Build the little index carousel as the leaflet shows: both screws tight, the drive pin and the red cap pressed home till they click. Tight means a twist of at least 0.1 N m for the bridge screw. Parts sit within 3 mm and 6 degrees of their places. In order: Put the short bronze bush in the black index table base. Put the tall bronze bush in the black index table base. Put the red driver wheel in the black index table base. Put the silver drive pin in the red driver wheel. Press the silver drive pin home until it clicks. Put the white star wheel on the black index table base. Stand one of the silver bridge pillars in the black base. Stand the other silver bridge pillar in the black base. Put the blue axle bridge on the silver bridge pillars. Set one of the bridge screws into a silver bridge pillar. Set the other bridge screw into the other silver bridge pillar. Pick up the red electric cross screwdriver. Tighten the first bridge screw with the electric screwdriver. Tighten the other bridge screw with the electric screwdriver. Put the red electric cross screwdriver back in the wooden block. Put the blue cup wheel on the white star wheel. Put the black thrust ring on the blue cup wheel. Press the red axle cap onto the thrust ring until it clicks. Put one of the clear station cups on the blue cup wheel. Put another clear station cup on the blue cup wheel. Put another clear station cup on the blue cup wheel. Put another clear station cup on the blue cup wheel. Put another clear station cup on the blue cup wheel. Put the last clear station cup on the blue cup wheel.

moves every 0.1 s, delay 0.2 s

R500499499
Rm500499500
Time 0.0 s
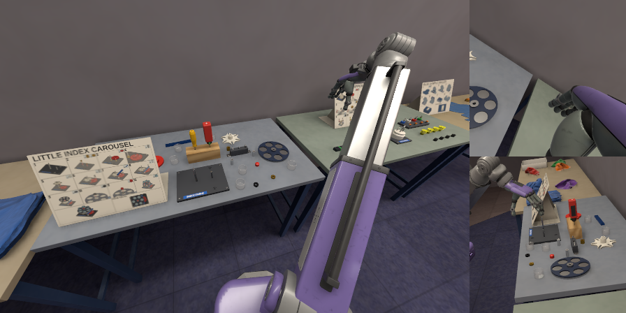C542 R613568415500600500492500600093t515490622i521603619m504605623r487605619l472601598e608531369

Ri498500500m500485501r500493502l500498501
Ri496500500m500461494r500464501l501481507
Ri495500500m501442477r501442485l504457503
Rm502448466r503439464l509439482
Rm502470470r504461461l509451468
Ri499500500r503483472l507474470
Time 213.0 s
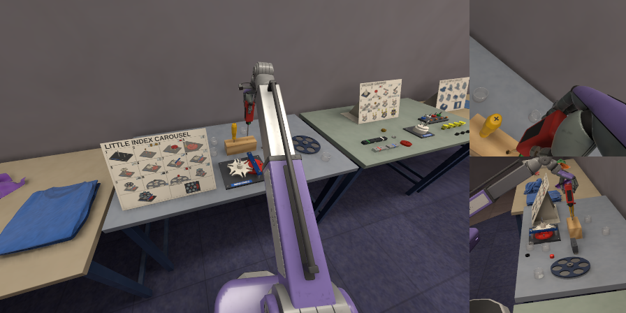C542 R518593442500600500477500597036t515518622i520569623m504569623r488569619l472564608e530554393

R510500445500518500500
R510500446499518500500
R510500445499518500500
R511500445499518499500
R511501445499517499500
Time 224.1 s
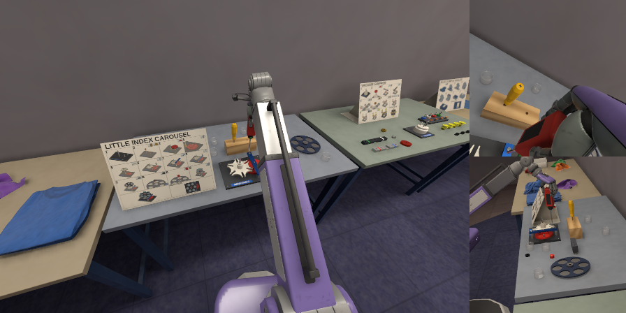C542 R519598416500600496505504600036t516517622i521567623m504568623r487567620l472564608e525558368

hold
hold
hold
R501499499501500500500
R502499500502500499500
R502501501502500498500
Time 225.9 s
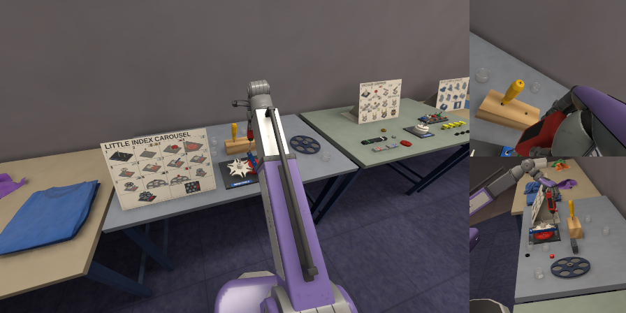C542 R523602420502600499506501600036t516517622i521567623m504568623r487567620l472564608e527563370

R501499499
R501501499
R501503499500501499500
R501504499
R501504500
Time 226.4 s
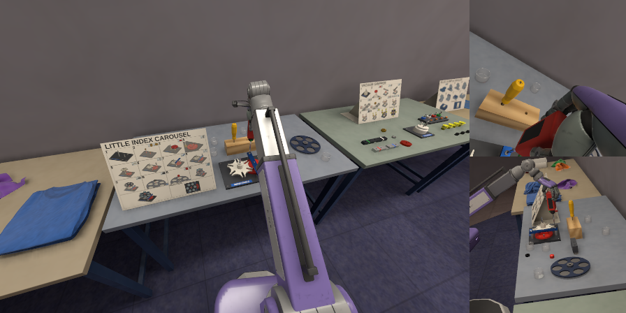C542 R523602420502600499506501600036t515517622i522567623m505568623r487567619l472564608e527563370

R501504500
hold
hold
hold
R501503500500501500500
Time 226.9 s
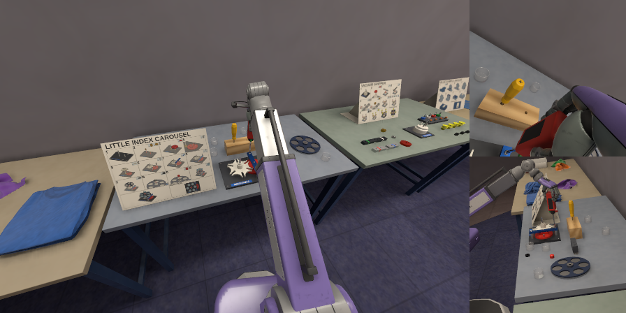C542 R523603420503600500507500600036t514517622i522567623m505568623r487568619l472564608e527564370

hold
R501504499t502539486i498479494m500489496r501491497
hold
hold
hold
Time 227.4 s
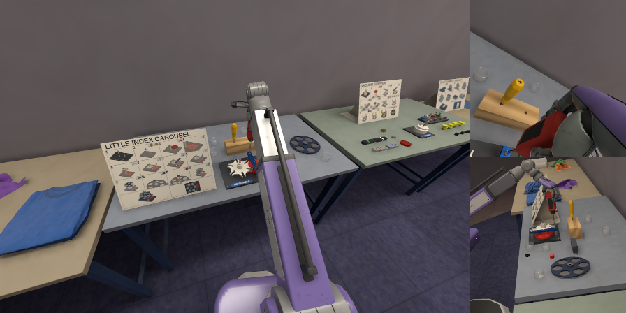C542 R523603420503600500507500600036t514517622i521567623m505568623r487568619l472564608e527564370

hold
R502504500500501501500
hold
hold
hold
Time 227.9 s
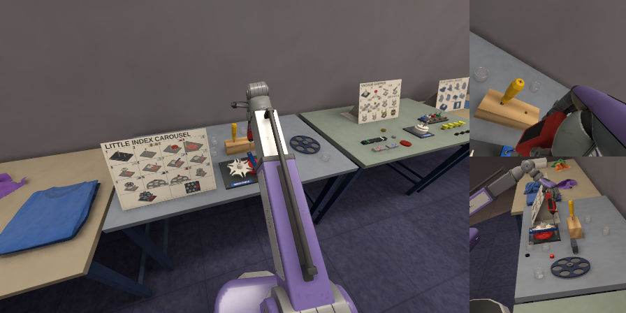C542 R523603420502600500508500600036t515517622i519567623m504568623r487567619l472564608e527564370

hold
R501504500500501499500
hold
hold
hold
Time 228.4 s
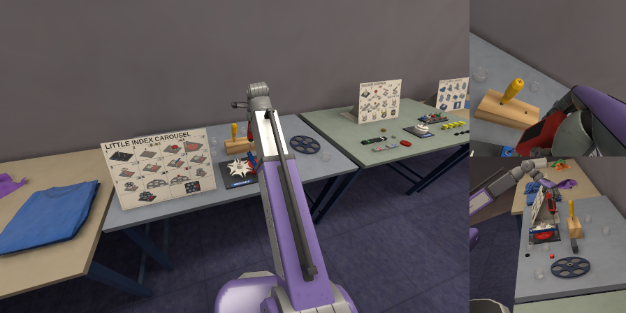C542 R523603420502600500509500600036t515517622i519567623m504568623r487567619l472564608e527564370

hold
hold
R501504499499501500500
hold
hold
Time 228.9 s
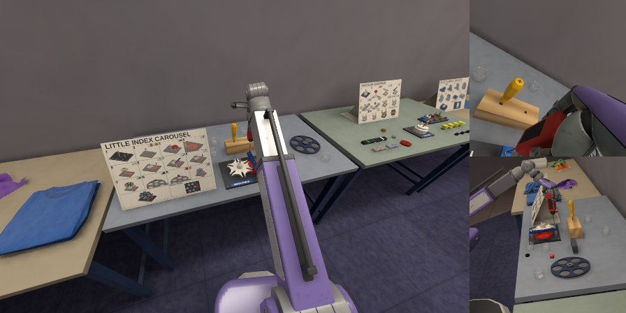C542 R523603420503600500509500600036t515517622i519567623m504568623r487567619l472564608e526564370

hold
hold
R501504500500501500500
hold
hold
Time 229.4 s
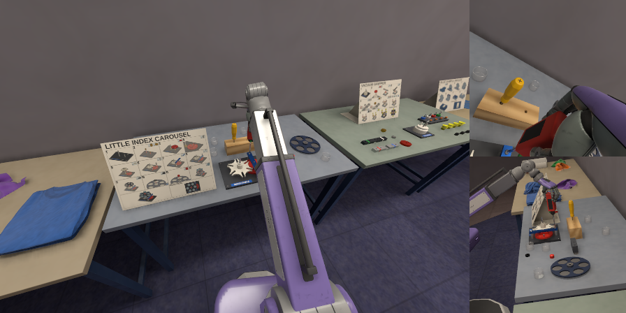C542 R523604420503600499510501600036t515517622i519567623m504568623r487567619l472564608e526564370

hold
hold
hold
R502504500500501500500
hold
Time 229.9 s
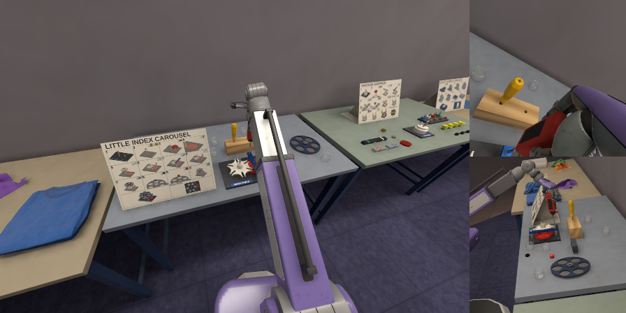C542 R523604420503600499510500599036t515517622i519567623m504568623r487567619l472564608e526565370

hold
hold
R502504500500501500500t508540485i500482495r501491497
Rt514541485i500485496
R501499500500500500500t521541485i500488496m499489496r501489497
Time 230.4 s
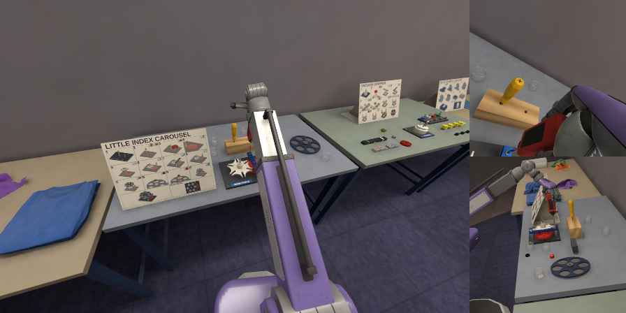C542 R523604420503600500511500599036t508516622i520565623m505568623r487570619l472564608e526565370

Rt524542485i500489497
Rt525542485r500489497
Rt526542484
hold
Rt527543483i499487496m498487496
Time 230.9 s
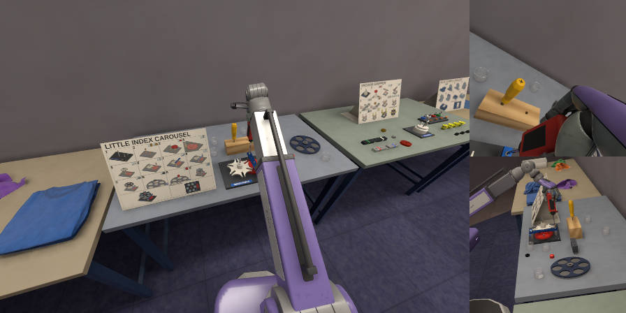C542 R522604420502600500508500600035t502516621i521563622m506569623r488573619l472564608e526565370

R501498500500499500500
R501497499500495500500
R500496499500492500500
R500495499500491499500t524542482i498484495
R500495499500491499500
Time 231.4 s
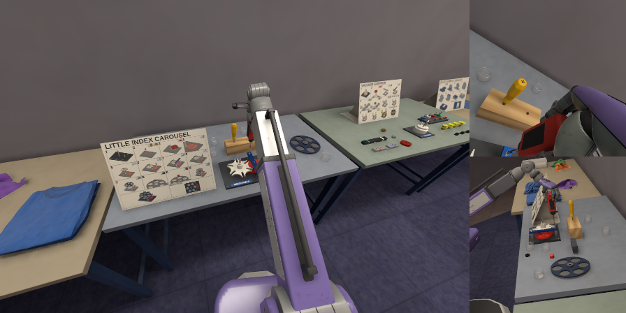C542 R523604420502600500502500600036t506516622i522564623m505570623r487572619l472564608e528565370

R499495498501491500500
R499495498501491500500t519541483i498481495
R499495498501490500500
R499495498500490500500i499479494
R499495498500490500500
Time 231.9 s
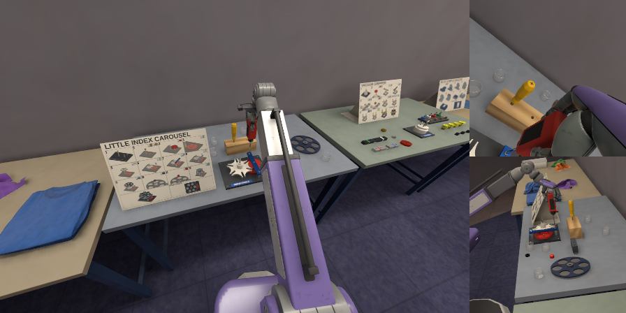C542 R520602415502600500483500599036t514517622i521567623m504570623r487569619l472564608e530563365

R500495498500490500500t512539484i500478494
R500495498501490500500
R500495498501490500500t506538485i499476494m501489496
R500495498500489500500
R500495498500489500500t501538485i499475493r500498500
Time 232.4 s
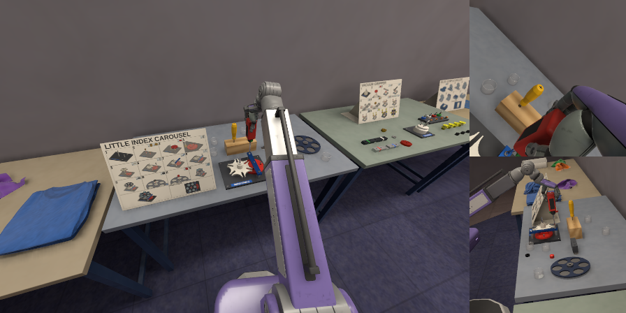C542 R519605417503600501461500592035t524518622i521569623m503567623r487564617l472564608e534565369

R500495498500489500500
R501497498500492500500t496538485r500502501
R501499499t495538485r500501501
hold
Rt495538485
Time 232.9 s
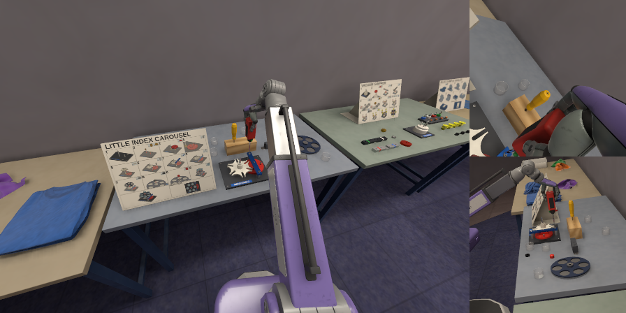C542 R522602419503600502445500583034t527518622i519568623m503565622r488562617l472564608e540563374

hold
R501497499t494538485i501476493r500498500
R501492499
R501485501500501500500
R501476508500505500500t496538485r501495499
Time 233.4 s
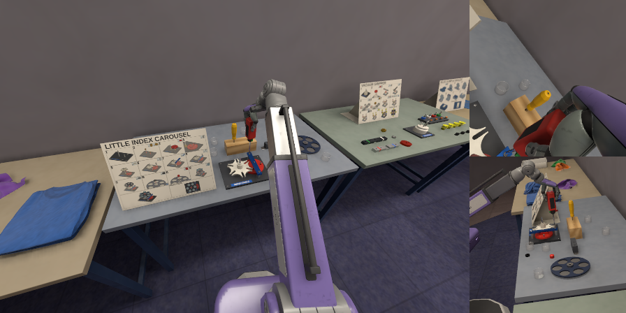C542 R522603419503600502444500583035t522518622i520569623m503567623r487565619l472564608e540563374

R500473516499509500500
R500479525500513500500
R500488531500516500500t498538486i499478494r501493498
R500493533500517500500
R500495534500518500500
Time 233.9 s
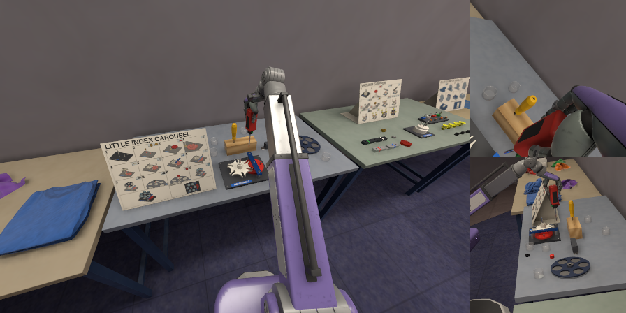C542 R522593425503600501454500589036t517517622i521568623m504568623r488567620l472564608e538555380

R500496534500518500500
R499499532500517499500
R500507527501514499500
R500515521501511500500
R500516510t498539485r501492498
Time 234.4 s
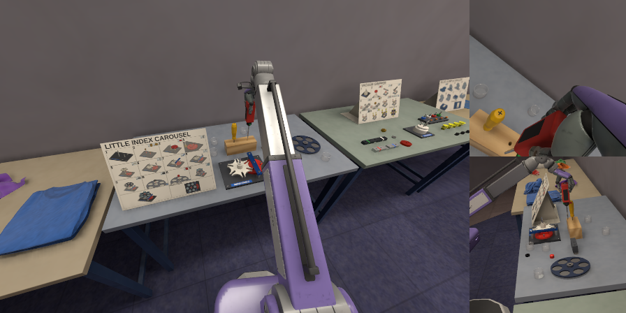C542 R518593441503600499483502598036t517517622i521568623m503568623r488567620l472564608e528553392

R501512502500502500500
R501506499
hold
hold
hold
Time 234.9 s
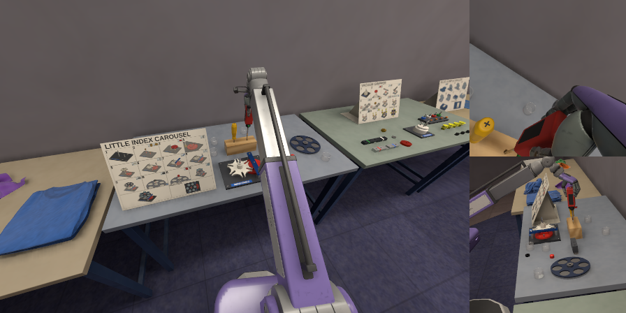C542 R518600447503600499493502600036t515517622i521567623m503568623r488567620l472564608e525559397

hold
Rt499538486i499479494m501488495r501490497
R500498498501500499500
R499499498503500498500
R499501498503500498500
R500503499
R500504499501501499500
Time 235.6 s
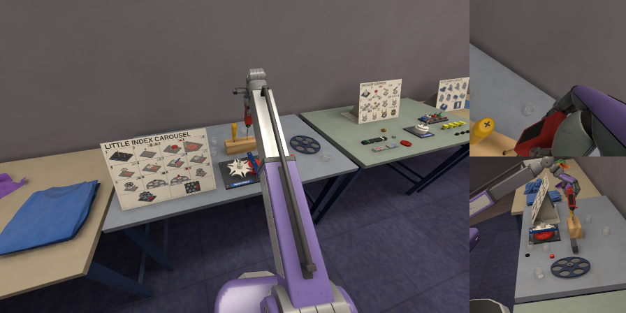C542 R518600447505600501493499600036t515516622i520567623m504568623r487567620l472564608e524560396

R500504499
R501504499
R501504499
R501504499
R501503499
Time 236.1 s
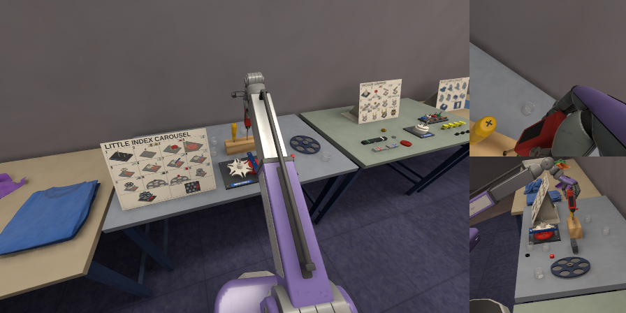C542 R518603447506600502494498600036t515516622i520567623m504568623r487567620l472564608e523563395

R501501499
hold
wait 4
R501497498
Ri501480495m501489496
hold
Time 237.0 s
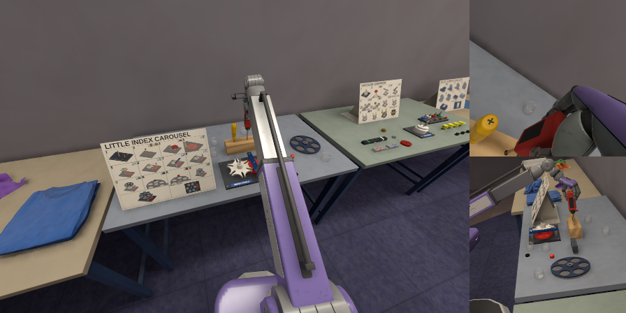C542 R518605447506600502494498600036t515516622i520567623m504568623r487567620l472564608e523565395

hold
R500503499
R500510499
R501518499
R501523500
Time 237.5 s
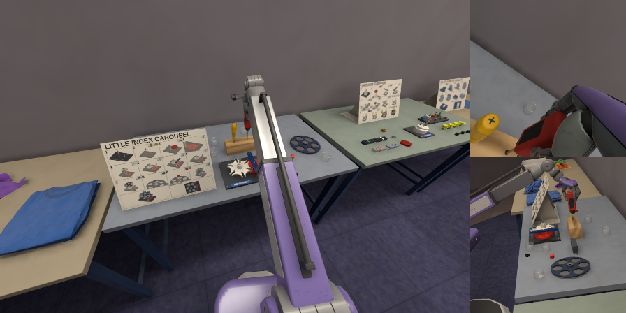C542 R517606447506600502494498600036t514516622i522567623m505568623r488567620l472564608e523565395

R501521500
R501514499
R501506498t500539486m500489496r501489496
hold
hold
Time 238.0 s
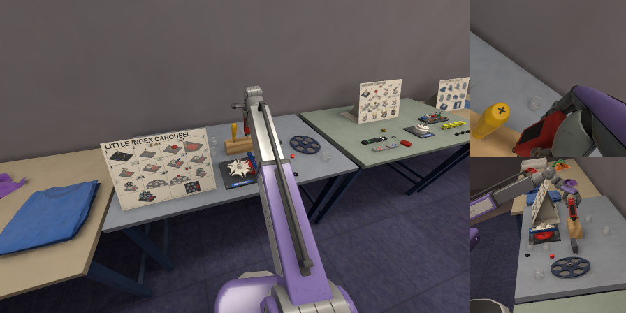C542 R517617447506600502494498600036t514516622i522567623m505568623r488567620l472564608e523574394

R501499499t500531491i499486496m500492497r501492498
Rt500511498i499495499m500497499r500497499
Rt500500499i500501500m500501500r500501500
Rt500499500l500501500
Ri500501500m500501500r500501500l500502500
Rt499500500i500501500m500501500r500501500
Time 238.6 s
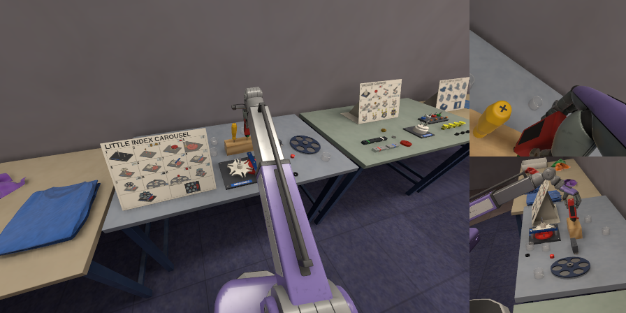C542 R517617447506600502494498600038t515515622i521568623m504569623r487568619l472564608e523575394

Rt500498499i500503500m500503500r500503500l500504500
Ri500507500m500506500r500507500l501506500
R500495499i500510500m500509500r500509500l500514499
R500490499t500497500i500511500m500510500r500511500l500515498
R501481499t500495500i500511499m500511499r500511500l500515497
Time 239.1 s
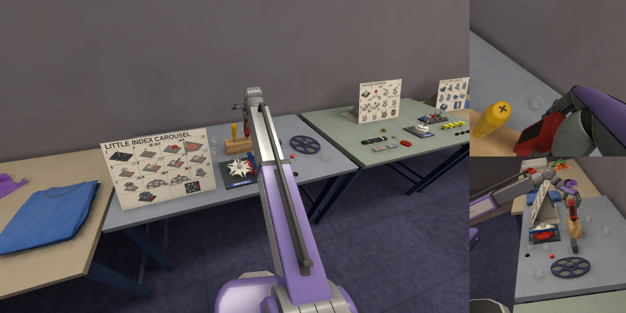C542 R521616449506600502494498600045t515512622i522572623m504573623r487572619l472568608e526574396

R501475499t500497500
R501470499t500500501m500504500l500505499
R501471499t501501500
R501478499
R501485499
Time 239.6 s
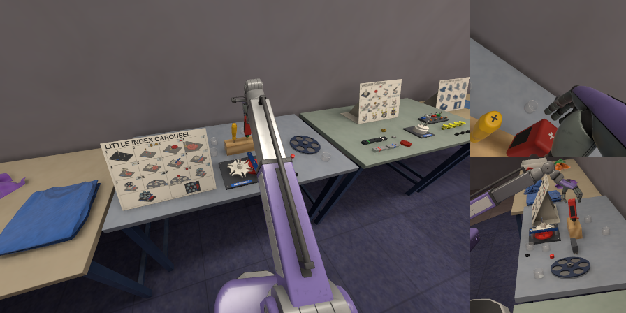C542 R517607447506600502494498600063t515508622i522586622m504586623r487586619l472587605e523567395

hold
R501497500
hold
hold
hold
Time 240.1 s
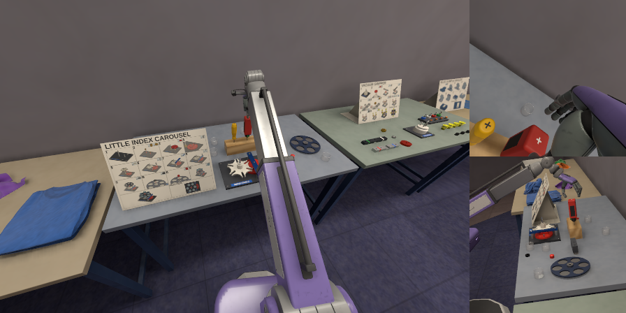C542 R521600449506600502494498600062t515509622i522586622m504586623r487586619l472587605e526560397

Ri500501501
Rt500496501i500505500m500503500r500495500l500499500
Rt500489501i501511498m501509500r501477495l502485502
Rt500484500i502514496m502515500r502459481l505465496
Rt500485500i502512497m502515500r503455468l507454480
Rr501469468l507463468
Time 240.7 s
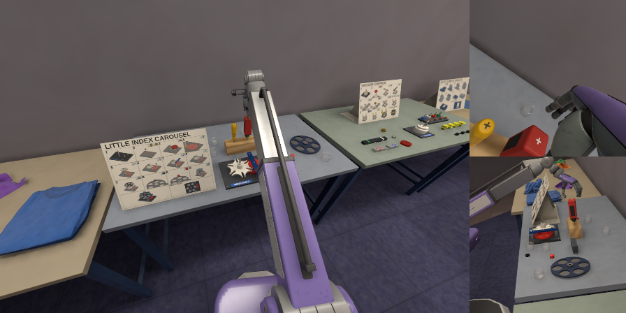C542 R521600449506600502494498600076t515502623i522594622m505592623r488572618l473579606e526560397

Rr501486480l505479471
Rl503493485
Rm500501500r501499497l502497493
R504500499t500501500m500500499r501498494l501499496
R508502499
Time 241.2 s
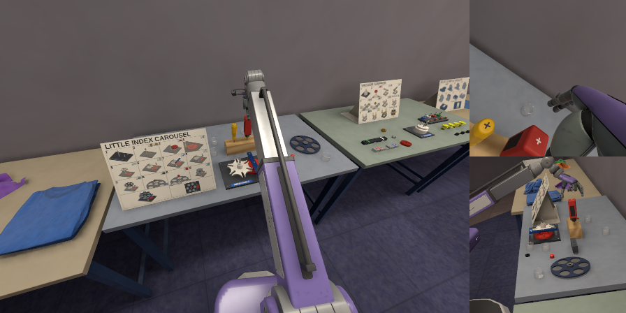C542 R521600449506600502494498600093t515490622i524603619m506604623r490533583l481533574e526560397

R518506500t500502500
R530511501500500501500t500510501i500495501m500495501r500500497l501500499
R540516502t500501499i500499500m500497500r500500499l501500500
R547519503t500502499i500497501m500496500l500500501
R550520503500499501500t500501499m500496500
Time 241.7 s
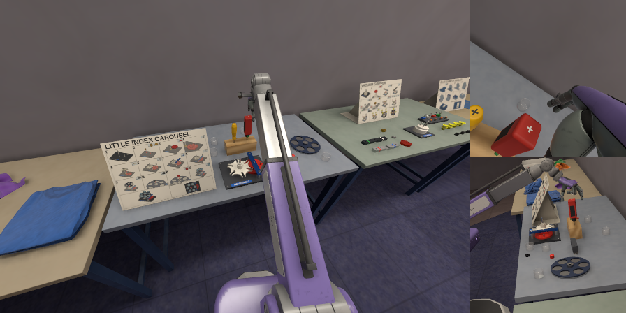C542 R529603450505600502494498600091t515495623i524601620m506602623r491531578l482532570e532562398

R551520503t500504500
R551520503499500501500t500505500i500498501m500495500
R550520503i500496501
R550520503t499505500i500496501m500495500
R550520503500500500500i500496501
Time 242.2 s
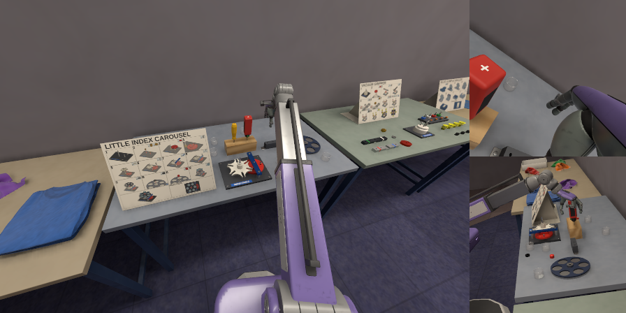C542 R555614451503600501493499600083t516499622i524599621m506596623r491531578l481532571e555571399

R551521503500500501500t500505500i500495501m500495500
R550520503i500498501
R550520502t500503500i500496501m500495500
R549520502500500500500t500503500i500494501
R550520503t500503500i500496501m500495500
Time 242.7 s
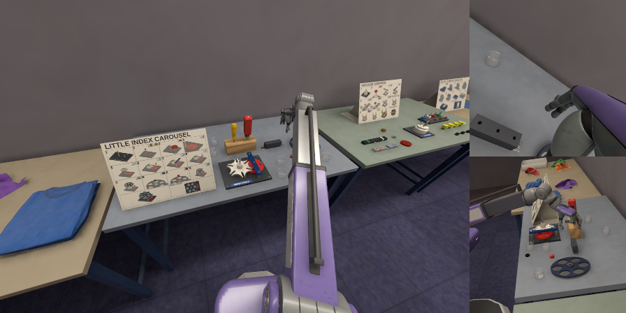C542 R578626449502600501493499600071t515505622i524593622m506590623r491531578l481532571e575582397

R550521504500500501500t500503500i500495500
R550520503t500503500i500496500m500495500
R550520503t500503500i500496500
R544522502500500500500t500503500i500495500m500495500
R536528501t500503500i500495500
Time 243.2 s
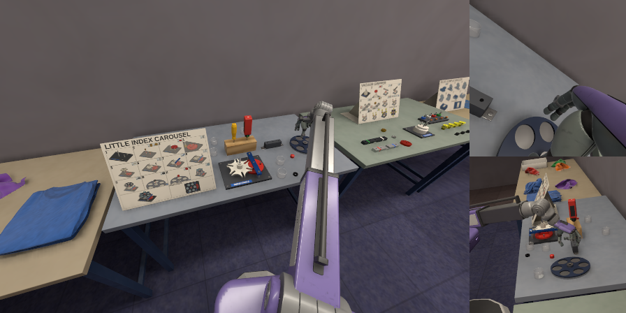C542 R604638451500600500493500600060t515509622i524585623m506583623r491531578l481532571e598591400

R524527501500500500500t500503500i500496500m500497500
R511520500t500503500i500497500
R502511499t500503500
Rt500504500
R500500499t500509499i500495500m500494499r500500498l501500499
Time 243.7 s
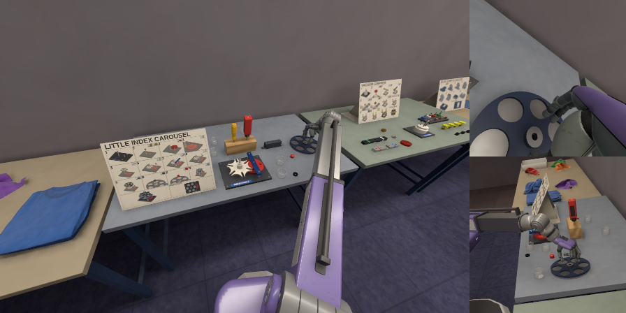C542 R617650452500600500493500600050t515514622i523579623m506579623r491531578l481532571e612602402

R500499499t499500500i500499500m500499500r499500500l501501500
Rt500501500i500498500m500498500r499500500
Rt500497500i500502500m500503500r500500501
Rt500499500
R499499500
Rr500500499
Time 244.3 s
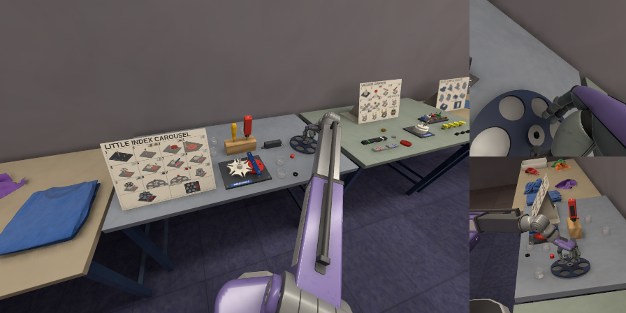C542 R617651452500600500493500600043t515518622i523576623m506576623r491531578l482532570e612603401

hold
hold
R499503498t500501500m500499500
R498508497500501500500t500502500i500498500
R498511497t500504500
R499510498t501515497i500492499m500493499r500499497l501499498
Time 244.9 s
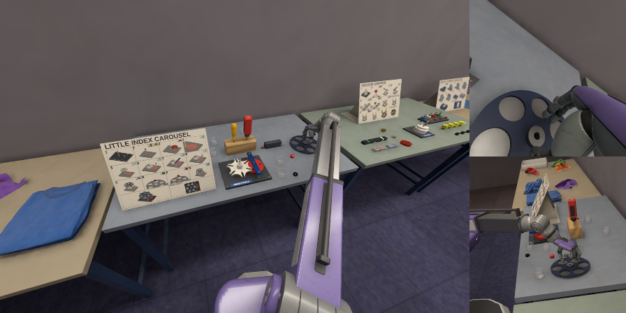C542 R617651452500600500493500600046t515517622i523578623m506578622r491531578l482533570e612604402

R500506499t500501500i500499500m501500500r500500499l500500501
Rt500497500i500501500m500500501l500500501
R500499499t499493501m500502501r500500501
Ri500502500
hold
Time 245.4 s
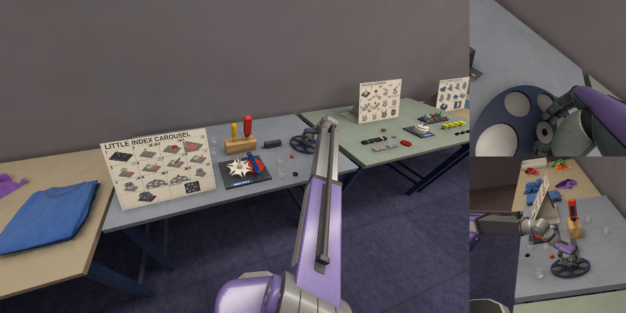C542 R617656451500600500494500600035t515524621i524573623m506575622r491531577l482532569e611608401

Rt500504500i500496500m500496500
Rt500505500m500495500
Rt500505500i500495500m500495500
Rt500504500i500495500m500495500
Rt500504500i500495500m500495500
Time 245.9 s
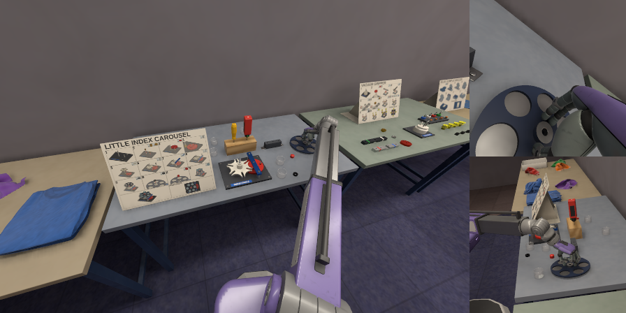C542 R617656451500600500494500600035t515523622i524572623m506572623r491531579l482532570e611608401

Ri500495500m500495500
Rt500504500i500495500m500497500
Rt501505499i500497500m500496499r500500499
R500500499t502519494i499491498m500490496r500499496l501500498
R500501499t504531487i498484495m499483493l502499496
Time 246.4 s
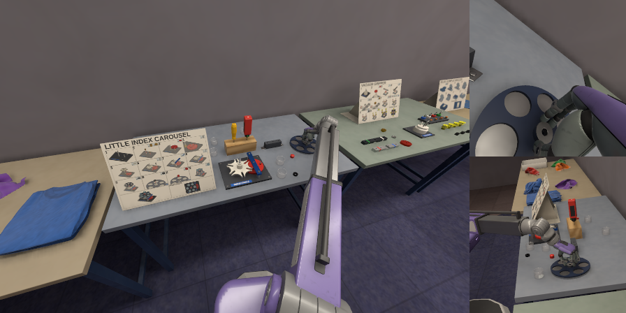C542 R617656451500600500494500600027t515526622i524567623m506568624r491531579l482532570e611608401

Rt504534484i497482494m499482492r500499496
Rt504534484i497481494m499481492r500499496l502499496
Rr500499496l501499496
Rr500499496l501499496
Rr500499496l501500496
Rr500499496l501500496
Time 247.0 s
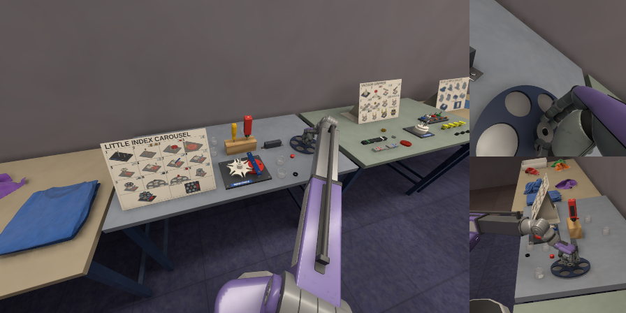C542 R617656451500600500494500600023t515528622i524566623m505566623r492530573l483531564e612608401

Rr500499496
R500498499r500499496l500500498
R500493499r500500496l500500498
R499485499
R497468498
R493454495500499500500r500500497l500501500
R484447490500497500500
